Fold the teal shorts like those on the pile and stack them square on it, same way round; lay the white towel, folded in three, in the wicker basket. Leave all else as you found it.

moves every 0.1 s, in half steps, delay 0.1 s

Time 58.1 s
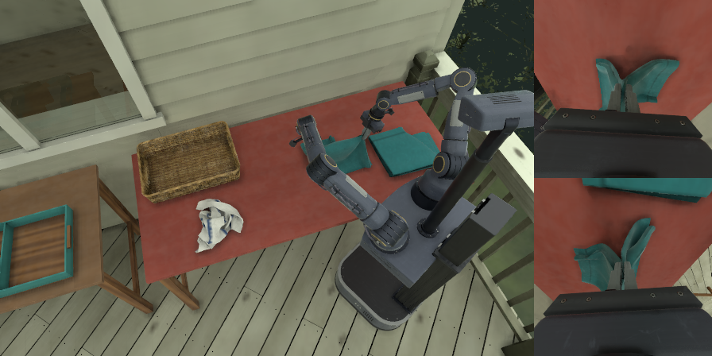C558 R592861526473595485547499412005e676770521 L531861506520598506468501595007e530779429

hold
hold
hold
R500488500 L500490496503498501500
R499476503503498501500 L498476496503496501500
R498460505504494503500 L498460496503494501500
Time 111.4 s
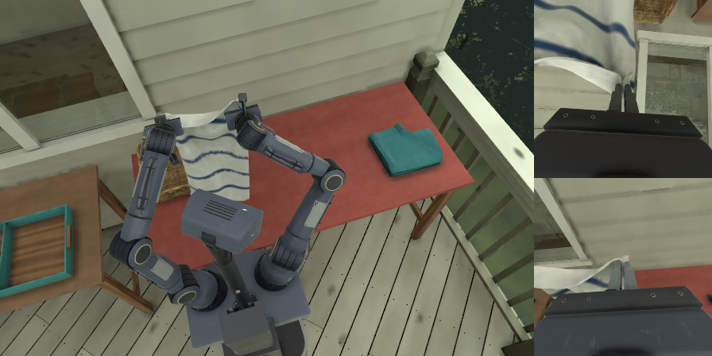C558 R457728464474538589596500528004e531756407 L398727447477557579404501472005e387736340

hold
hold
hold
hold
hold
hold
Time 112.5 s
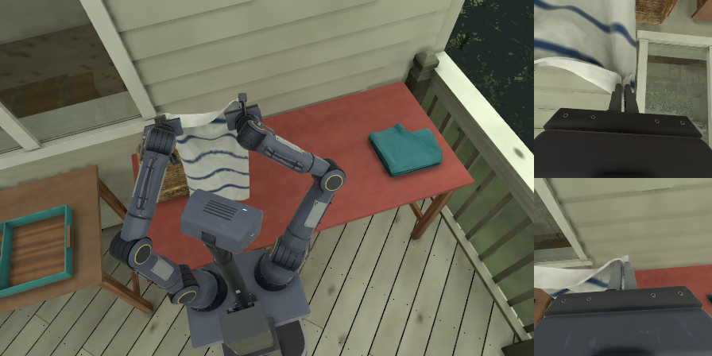C558 R457728464474538589596500528004e531756407 L398727447477557579404501472005e387736340

hold
hold
hold
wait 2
B500498500
B502492500
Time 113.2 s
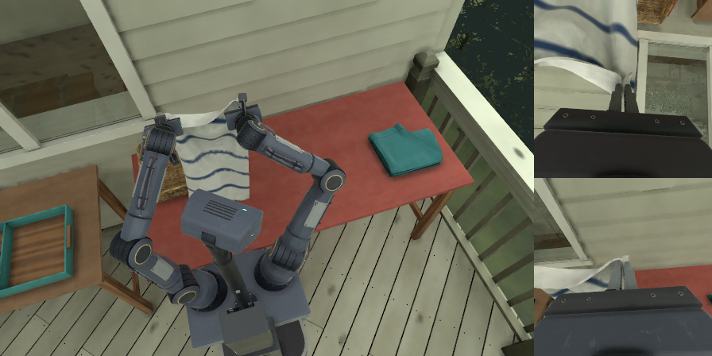C558 R457728464474538589596500528004e532756407 L398727447477557579404501472005e387736340

B504482500
B506471501
R508500503501498502500 B507461501
B509452501
B510445500
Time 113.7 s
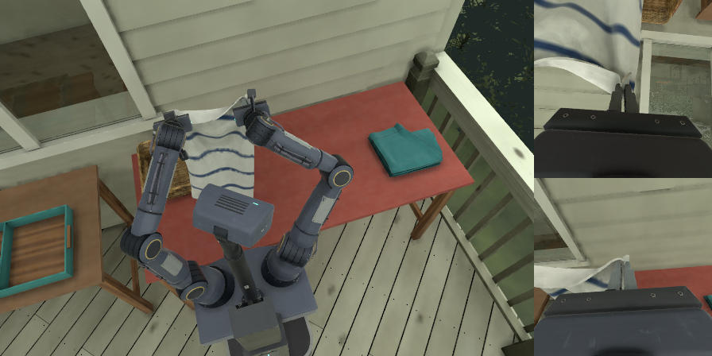C558 R466728469473538589596500529004e541756412 L407727452477557579404501472005e396736345

B511439501
B512433501
B513431501
B514430501
B514429501
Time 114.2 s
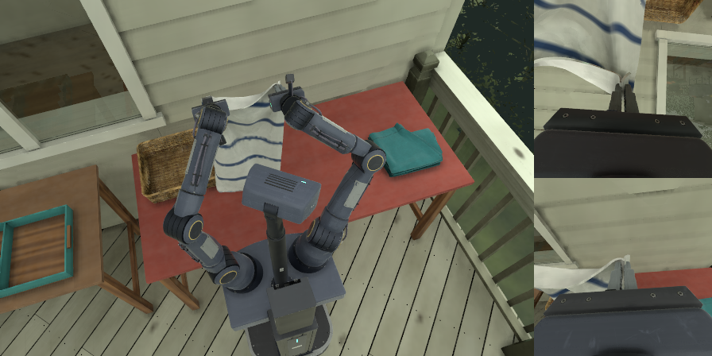C558 R499728485473537589596500529004e576757430 L440727468477557579404500472005e431736362

B513429501
B512433501
B512438501
B511443501
B509452501
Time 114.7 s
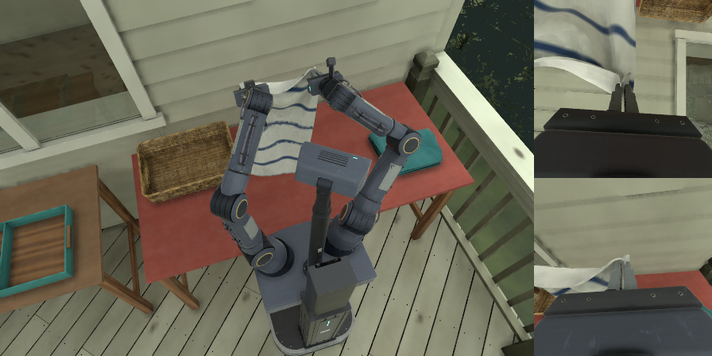C558 R526728499472537589595500530004e601757443 L468727482477557579404500471005e456736374

B507461501
B505471500
B504480500
hold
hold
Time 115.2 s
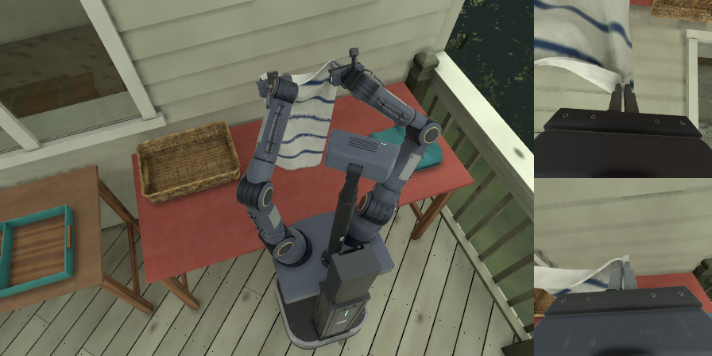C558 R544728508472537589595500530004e618756452 L485727490477557579404500471005e474736383

R495498496
L497498495
hold
hold
hold
